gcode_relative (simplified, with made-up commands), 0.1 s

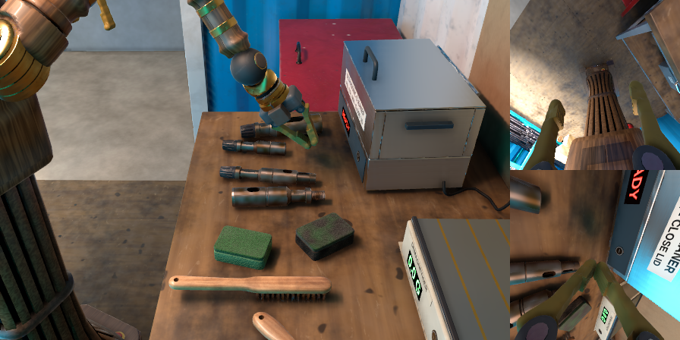R 411 -619 992, 24 -55 -80, 25 -76 60, 0. L 429 -34 1158, 0 0 -100, 0 -100 0, 100. Camera -424 -936 1568, 71 38 -59, 46 -89 -2

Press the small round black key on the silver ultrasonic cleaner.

T1 G91 G1 X4.4 Y-10.4 Z-7.8 A-3.1 B-0.6 C1.8 S0.0
